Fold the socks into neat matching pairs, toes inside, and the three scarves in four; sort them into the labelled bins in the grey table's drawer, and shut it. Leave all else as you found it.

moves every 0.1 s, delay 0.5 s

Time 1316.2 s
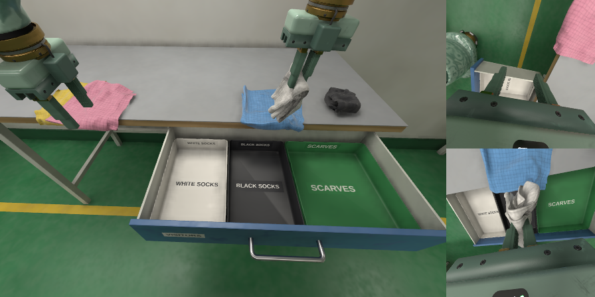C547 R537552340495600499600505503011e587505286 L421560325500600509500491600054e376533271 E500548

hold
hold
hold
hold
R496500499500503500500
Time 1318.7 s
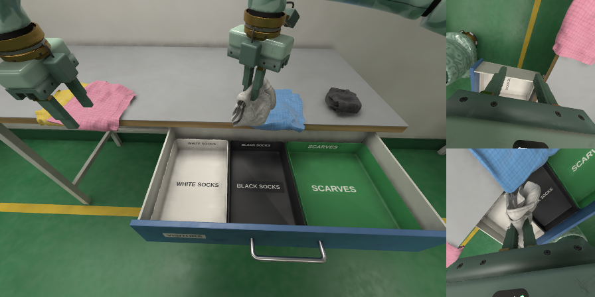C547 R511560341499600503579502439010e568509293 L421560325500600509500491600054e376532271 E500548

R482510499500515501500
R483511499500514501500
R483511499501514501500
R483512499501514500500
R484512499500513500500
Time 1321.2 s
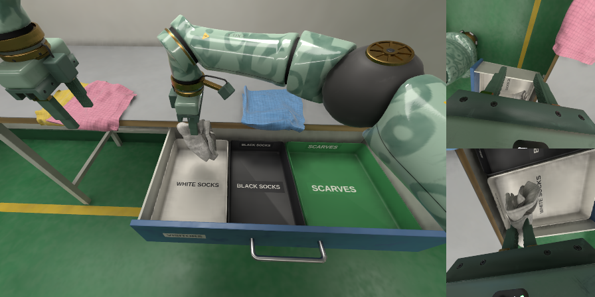C547 R477585340500600507499507400010e539527296 L421560325500600509500491600054e376533271 E500548

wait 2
R498503500500501499500
R496507500
R495510499501501500500
R495511499
R496512500
R495514500
R495514500501501500500
R496515499
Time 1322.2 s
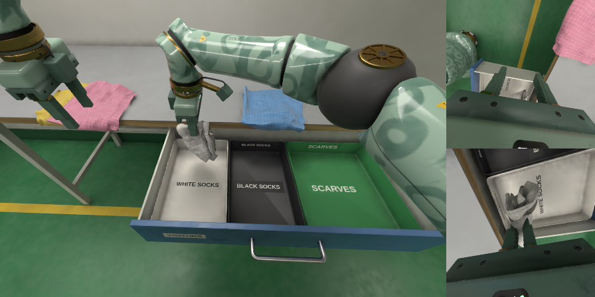C547 R476587340501600507498507400010e537529296 L421560325500600509500491600054e376533271 E500548

R498516499
R499516499501500500500
R499516498503500500500
R500517495503501500500
R501517492503501500500
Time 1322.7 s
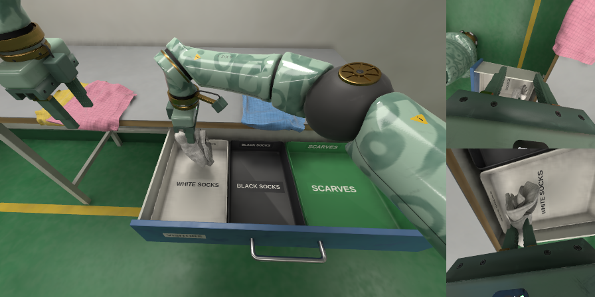C547 R474595340500600508498508400010e534534295 L421560325500600509500491600054e376532271 E500548

R500516490503501500500
R499515488504500500500
R500513487504500500500
R500512486503501499500
R500511485503501499500
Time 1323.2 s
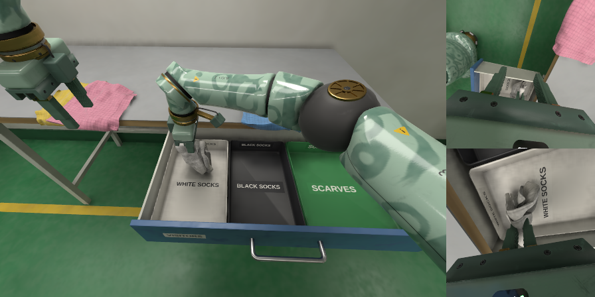C547 R473605339501599512498512401010e536539296 L421560325500600509500491600054e376533271 E500548

R500511485503500500500
R500510486503500500500
R500509486503501500500
R500509486503501500500
R500508487502500500500
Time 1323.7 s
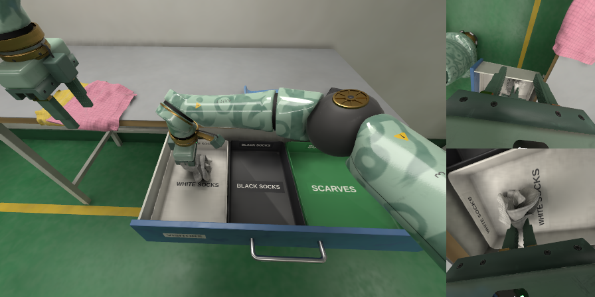C547 R473613332501598518498518402010e539542297 L421560325500600509500491600054e376533271 E500548

R500508488502500500500
R500507489
R500506489502501500500
R500506490502500500500
R500505492
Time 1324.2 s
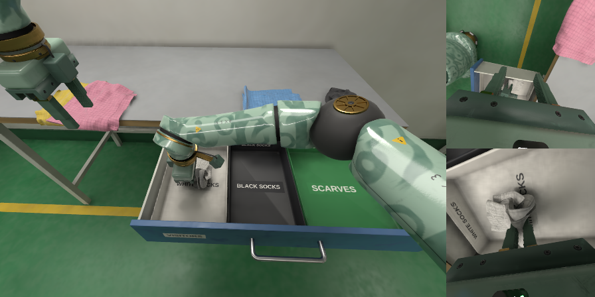C547 R473619325501597524498524403010e541545297 L421560325500600509500491600054e376533271 E500548

R500502495
hold
hold
hold
R500500497500501500510
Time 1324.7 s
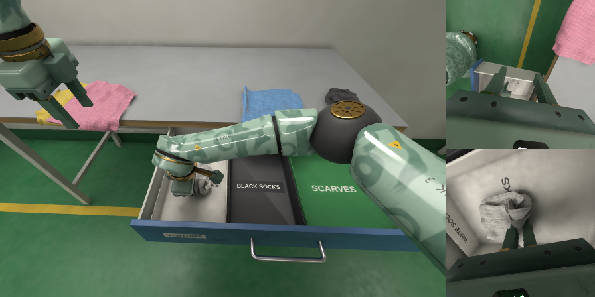C547 R473622319501596527498527404010e541546297 L421560325500600509500491600054e376533271 E500548

R500499495500501500516
R500499495
R500498496500500500509
R500498495
R500498495500500500508
R501498495
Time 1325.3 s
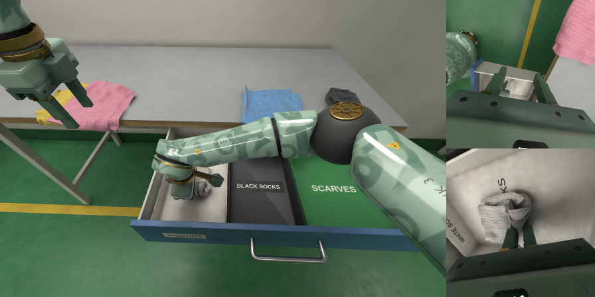C547 R473623318501596527498527404026e541546297 L421560325500600509500491600054e376533271 E500548

R500498495500500500508
R500499495
R500499495500500500508
R500499495
R500498495
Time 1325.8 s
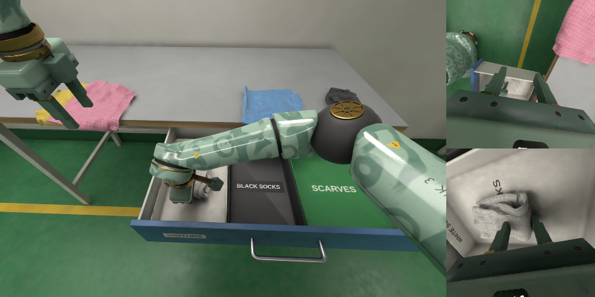C547 R473622315501596527498527404043e541546297 L421560325500600509500491600054e376533271 E500548

hold
R500499498
R500499496
R500498493
R500498492
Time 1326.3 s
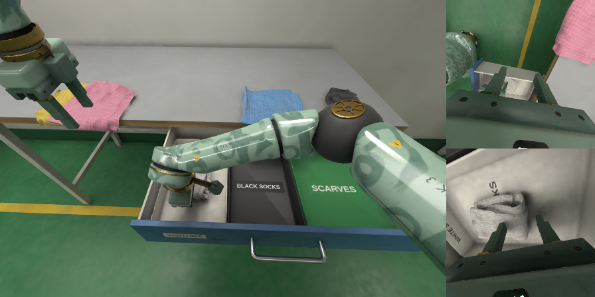C547 R473622313501596527498527404059e541546297 L421560325500600509500491600054e376533271 E500548

R500498491
R500498491
R500498492
R500498496
hold
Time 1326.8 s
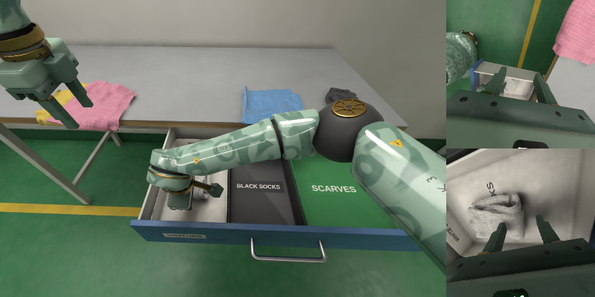C547 R472621310501596527498527404059e541545297 L421560325500600509500491600054e376533271 E500548

hold
hold
R500490498
R500481497
R500475497
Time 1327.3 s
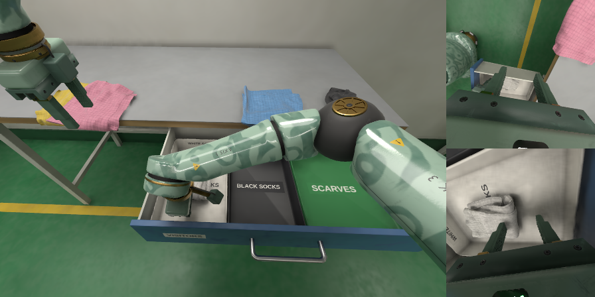C547 R472621307501596527498527404059e541545297 L421560325500600509500491600054e376533271 E500548

R500472499
R503468501
R505465503499499500500
R509463506
R513463509499500500500
R516466510498500500500
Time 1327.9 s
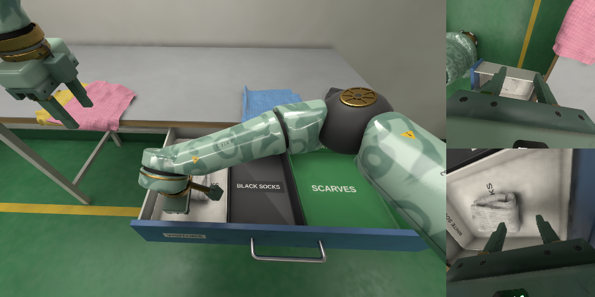C547 R472612306501596527497527404059e542538298 L421560325500600509500491600054e376533271 E500548

R518471511
R520475512
R522477512501499500500
R526479512
R529481513501500499500
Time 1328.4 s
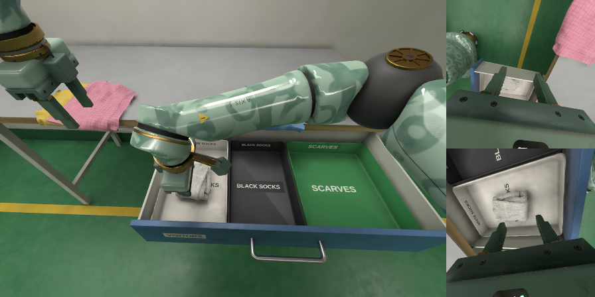C547 R477593309500597526498526403059e550526298 L421560325500600509500491600054e376533271 E500548

R532482514
R534483514501500500500
R536485514
R537488513501501500500
R537490513
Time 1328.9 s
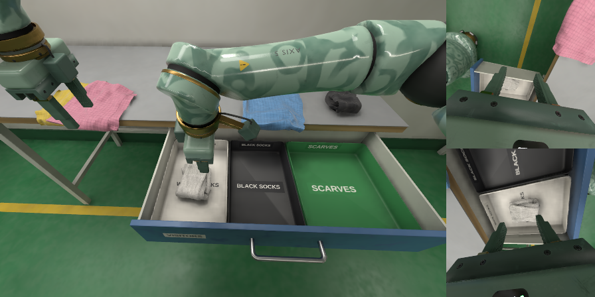C547 R490580316500597525499525403059e564519296 L421560325500600509500491600054e376533271 E500548

R536492513501500499500
R535494512
R533496511501500500500
R530497510
R526498509
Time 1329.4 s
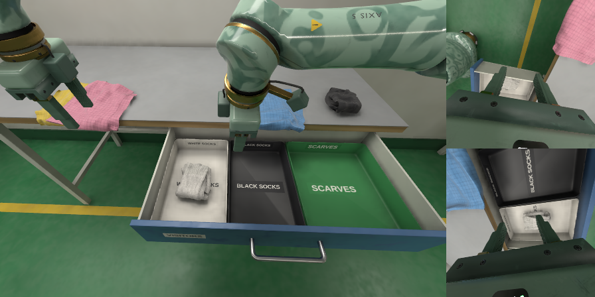C547 R509572324500596527498527404059e582515292 L421560325500600509500491600054e376533271 E500548

R515499505
hold
hold
R500499499
R502499500
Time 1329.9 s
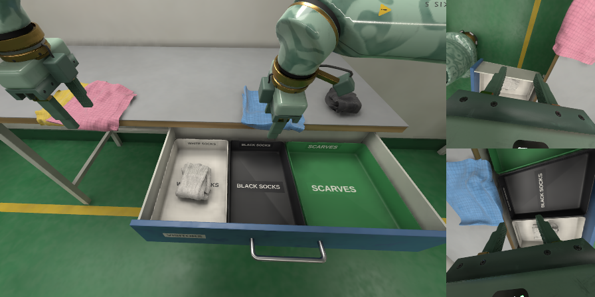C547 R527570331500596527498527404059e595516286 L421560325500600509500491600054e376533271 E500548

R510499506
R518498513501500500500
R524498517
R528498518e510499493
R531498520
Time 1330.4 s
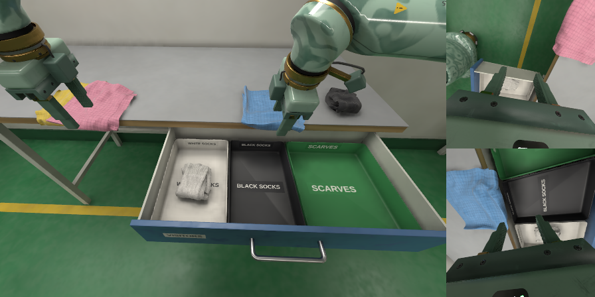C547 R530570332501596527498527404059e596516285 L421560325500600509500491600054e376533271 E500548

R533497522
R534498522
R536499522
R536498522
R536498521
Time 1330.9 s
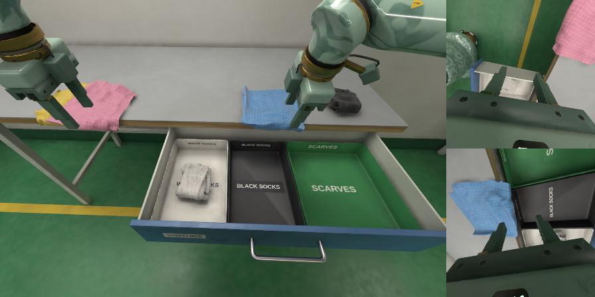C547 R542569340501596528499528404059e602517282 L421560325500600509500491600054e376532270 E500548

R535499520501501500500
R535499519
R534499518
R532499517
R530499516501500499500
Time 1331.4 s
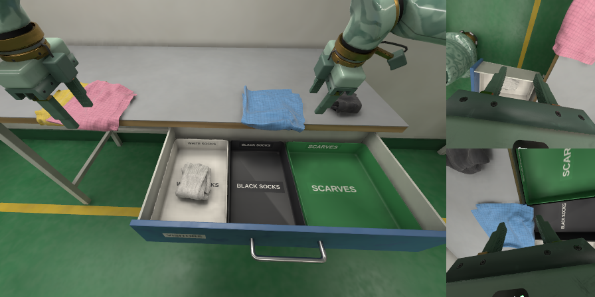C547 R561568352501596527499527404059e605519279 L421560325500600509500491600054e376532270 E500548

R529499514
R527500512501500500500
R525501510
R523507509
R520515507
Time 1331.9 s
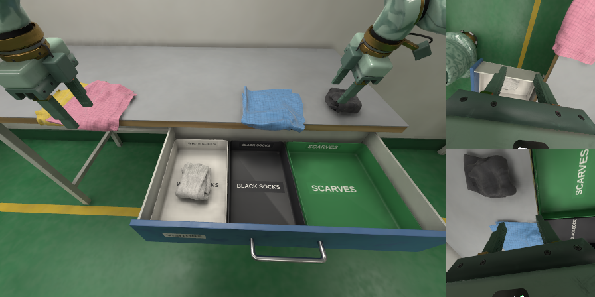C547 R580568363500596527498527404059e605521280 L421560325500600509500491600054e376532270 E500548

R516519506
R513518504
R507510502501501499500
hold
hold
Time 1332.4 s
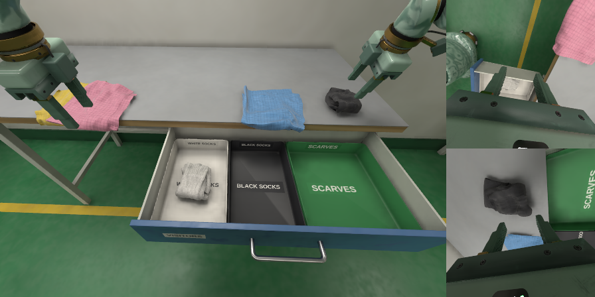C547 R594570369500596527498527404059e604524282 L421560325500600509500491600054e376532271 E500548

hold
hold
R499502501
R498506503
R497509504
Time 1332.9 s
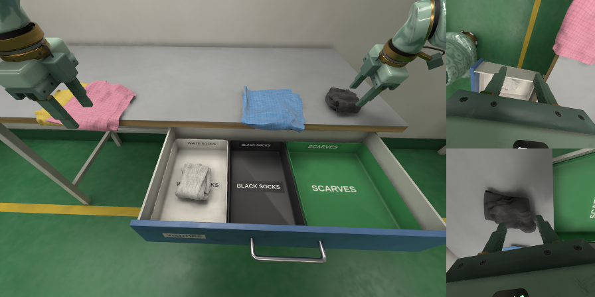C547 R598577371501596528498528404059e604527283 L421560325500600509500491600054e376532271 E500548

R497510504500499501505
R498510503
R499511502500500500500
R500512501
R500511501
R500510500
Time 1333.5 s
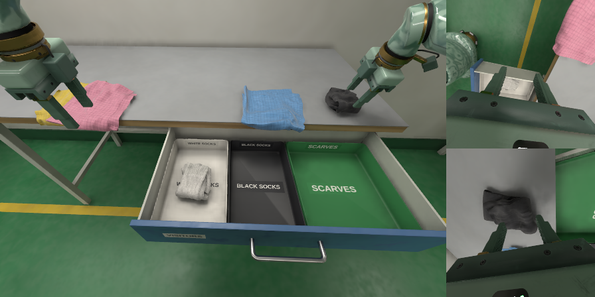C547 R597580372501596528498528404060e602529284 L421560325500600509500491600054e376532270 E500548

R500508500
hold
hold
hold
R500500499
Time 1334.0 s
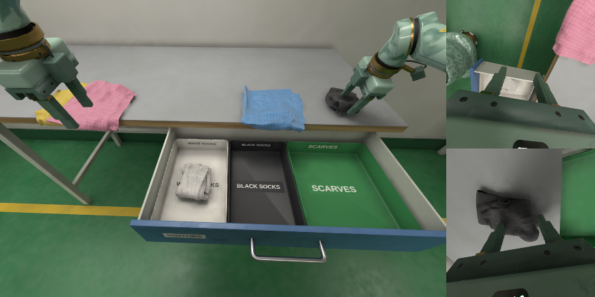C547 R597586374500596528499528404064e601532285 L421560325500600509500491600054e376532270 E500548

R500501499
R500502499
R500503500
R500503500
R500503499
hold
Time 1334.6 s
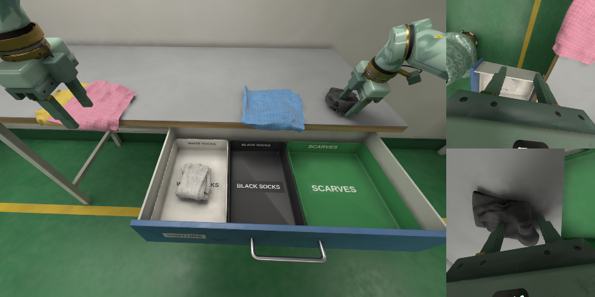C547 R597588374500596528498528404064e601533285 L421560325500600509500491600054e376532271 E500548

hold
hold
hold
R500502500500500500495
R500502501
R500502503500500500494
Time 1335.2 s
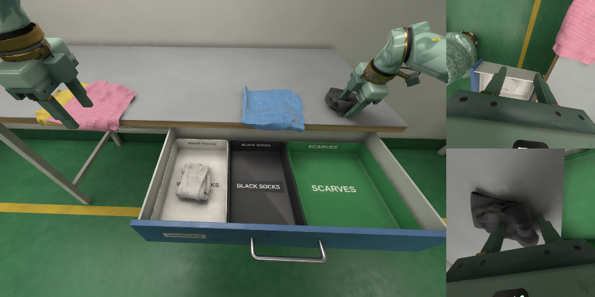C547 R597589374500596528499528404064e601533286 L421560325500600509500491600054e376533271 E500548

R500502504
R500501504501500500494
R500501504
R500501503501500500490
R500502503500500500490
R501501503500500500497
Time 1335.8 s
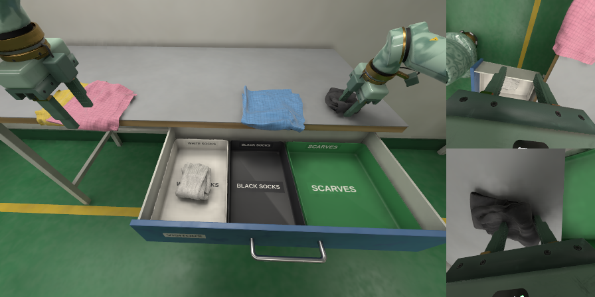C547 R597590374501596527498527404053e599534287 L421560325500600509500491600054e376533271 E500548

R500501503
R500502502500500500493
R500502502
R501503502500500500495
R500503503
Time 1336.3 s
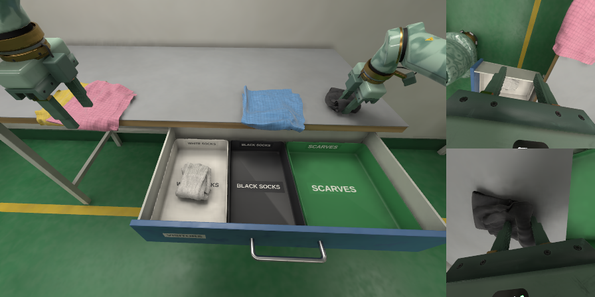C547 R597590376501596527498527404035e596534288 L421560325500600509500491600054e376532271 E500548

R500503502499500500493
R500503502
R500504502
hold
hold
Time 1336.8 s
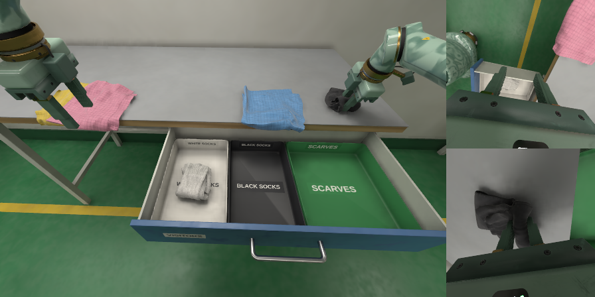C547 R597590378501596528499528404025e594535290 L421560325500600509500491600054e376533271 E500548

R501504500500500500491
R501504500500500500491
R500504500499500501493
R500504500499500500493
R500504499500500500495
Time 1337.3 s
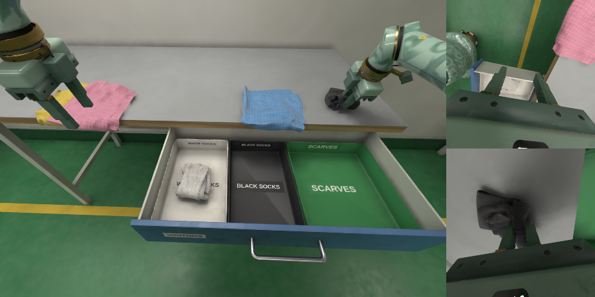C547 R597590379501596528499528404019e591535291 L421560325500600509500491600054e376533271 E500548

R500504499500500500495
R500504500499500500495
hold
hold
hold
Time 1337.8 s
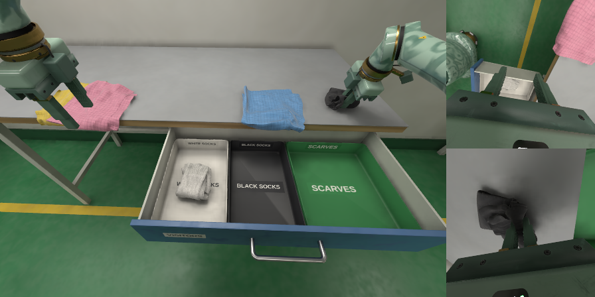C547 R597590379501596528499528404011e592535291 L421560325500600509500491600054e376533271 E500548

hold
hold
R500497500501500500500
R500493501
R500489501502500501500
R499485501503500501500
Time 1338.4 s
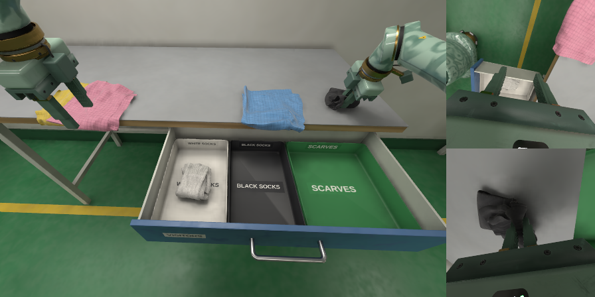C547 R597590379501596528498528404011e592535291 L421560325500600509500491600054e376533271 E500548

R499482500
R499481500502500500500
R497480500
R496479500501500500500
R493478501502500500500
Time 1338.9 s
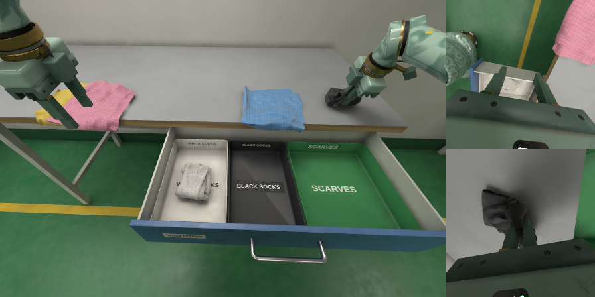C547 R597585379500595531498531405010e594533289 L421560325500600509500491600054e376532270 E500548

R492478501
R491480500
R489482499
R488485495499500500500
R486486491497500500500
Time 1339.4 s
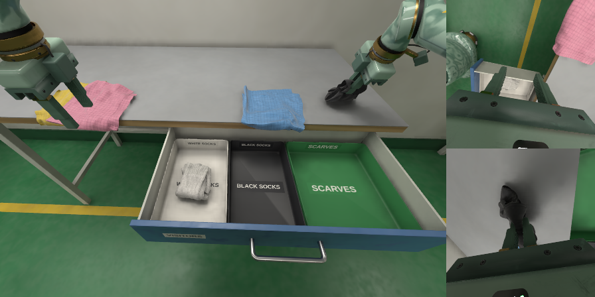C547 R595574380500594534498534406010e595527288 L421560325500600509500491600054e376532270 E500548

R483486487496500500500
R480486484496500500500
R480488481496500501500
R478491479495499501500
R478494480495499500500
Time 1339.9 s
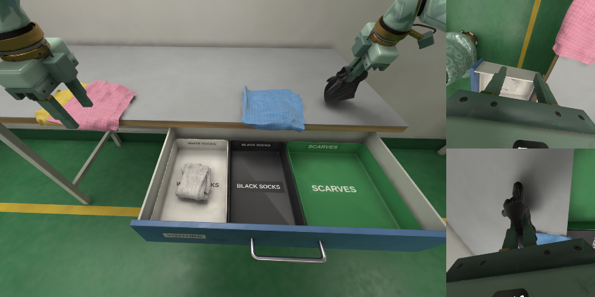C547 R589565378500595532498532405010e594522288 L421560325500600509500491600054e376532270 E500548

R478497481496500500500
R478498481496500501500
R477499481
R476500481497500500500
R476500480496500500500
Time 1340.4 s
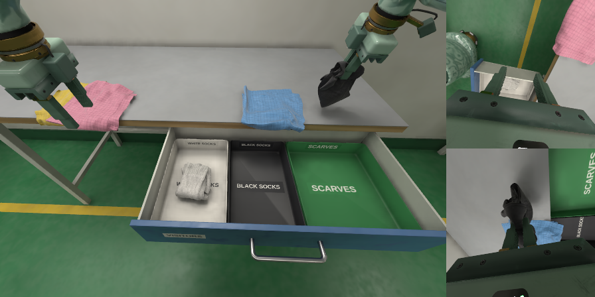C547 R577560368500597525498525403010e597517285 L421560325500600509500491600054e376532271 E500548

R476501479496500500500
R476501480497500501500
R476501480497500501500
R476501481497499500500
R476502482497499500500
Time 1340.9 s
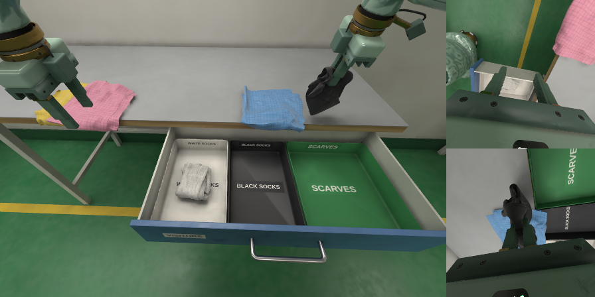C547 R565560358500598520498520402010e598515283 L421560325500600509500491600054e376532270 E500548

R477502483497500501500
R478502484496500501500
R479503486496500500500
R480503489
R481503490498500500500
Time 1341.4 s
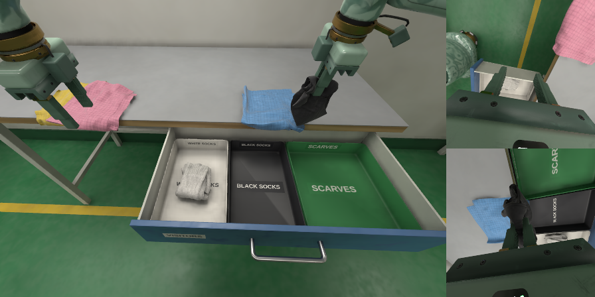C547 R551561348500599515498515401010e597514283 L421560325500600509500491600054e376532271 E500548

R483503492498500500500
R484505494498500500500
R485508495
R487510496499500501500
R487513497
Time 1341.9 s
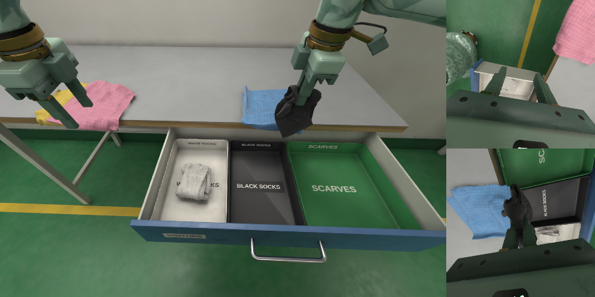C547 R540563341500600510498510401010e593514286 L421560325500600509500491600054e376532271 E500548

R488515497499500500500
R489516497
R490516497
R491516498
R492515498
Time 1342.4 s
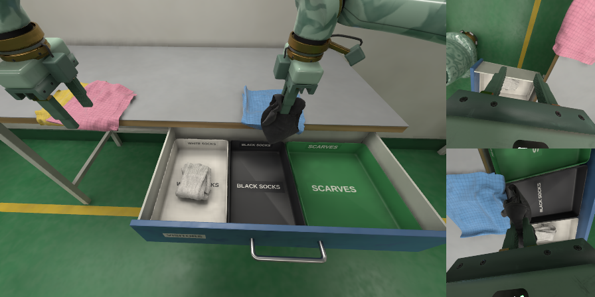C547 R532568339499600508498508400010e589516289 L421560325500600509500491600054e376532271 E500548

R492513499499500500500
R493512499
hold
R500502499
hold
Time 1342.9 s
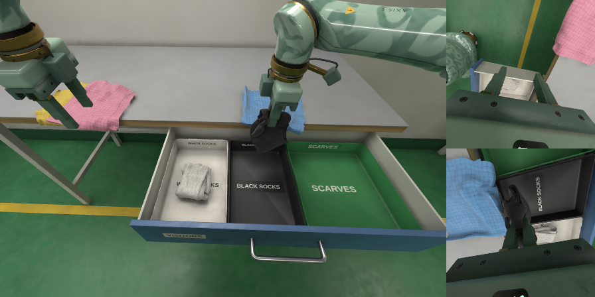C547 R526578338500600507498507400010e586521291 L421560325500600509500491600054e376532270 E500548

hold
hold
hold
hold
hold
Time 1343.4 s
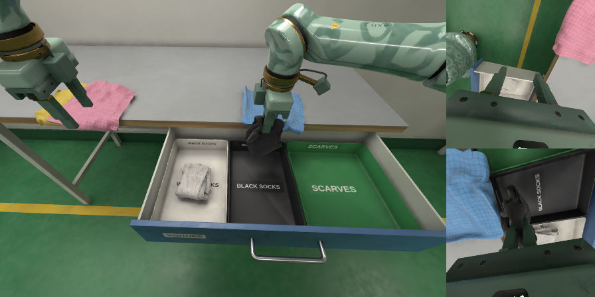C547 R525581338500600506498506400010e585523292 L421560325500600509500491600054e376532271 E500548

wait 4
R499503500
R498507500
R498510499501501500500
R498511499
R498512499
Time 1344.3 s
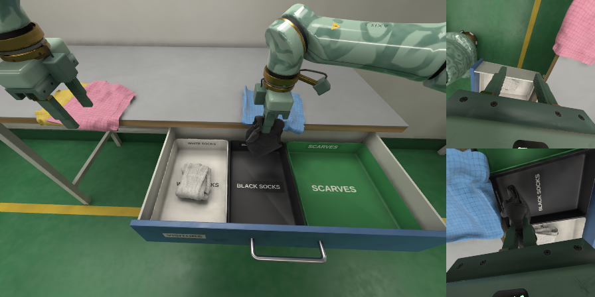C547 R525581338500600506498506400010e585523292 L421560325500600509500491600054e376532270 E500548

R498513499
R499514498501500500500
R499515498
R499516498502500500500
R500516497502500500500
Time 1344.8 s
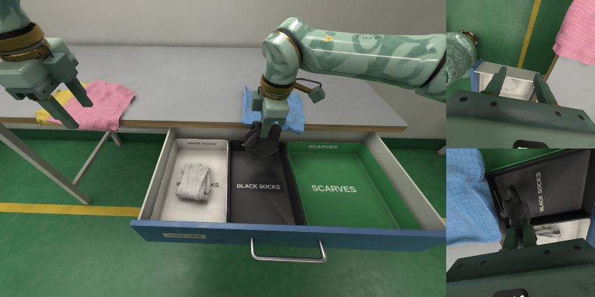C547 R523587338500600507498507400010e584527293 L421560325500600509500491600054e376532271 E500548

R501516495503500500500
R500517493503500500500
R500516491503500500500
R500515490503500500500
R500515489503501500500e504504498
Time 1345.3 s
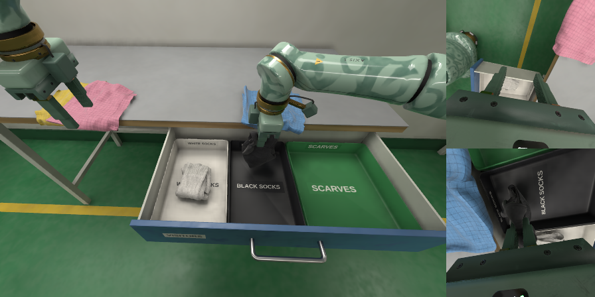C547 R523596337500600510498510401010e585532293 L421560325500600509500491600054e376532270 E500548

R500514488e503504499
R500513486502500500500
R500513486503500499500
R500512486503500499500
R500512486503500500500
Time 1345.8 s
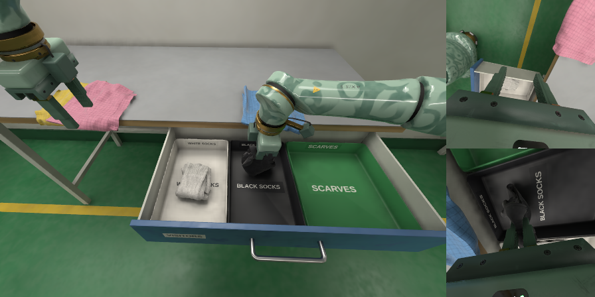C547 R523605332500599516498516401010e588536293 L421560325500600509500491600054e376533270 E500548

R500511486
R500511486502500500500
R499510487502500500500
R499509487502500500500
R500508487502500500500
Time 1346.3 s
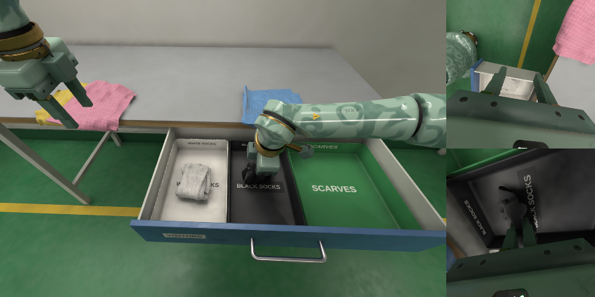C547 R523612325500598521498521402010e590540292 L421560325500600509500491600054e376532270 E500548

R500508488502500500500
R500508489
R500507490501500499500
R500506491502500500500
R500505493
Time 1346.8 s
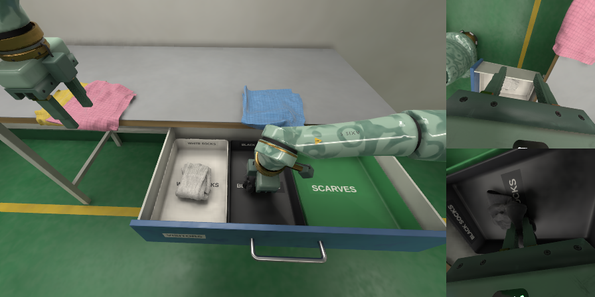C547 R522618318500597525498525403010e591544291 L421560325500600509500491600054e376532270 E500548

hold
R500500498
hold
hold
hold
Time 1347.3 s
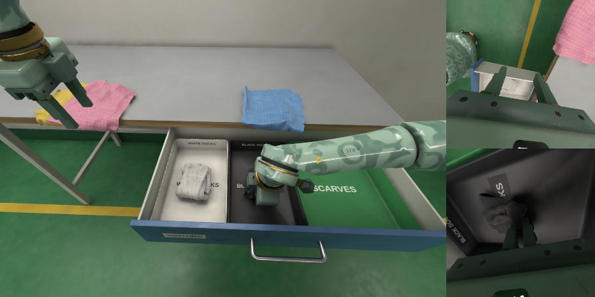C547 R522622313500596528498528404010e592546290 L421560325500600509500491600054e376532270 E500548

R500500499499500499508
R500500497498500499510
R500500496498500500506
R500500496497500500506
R500500496497500500500
R500499496497500500508
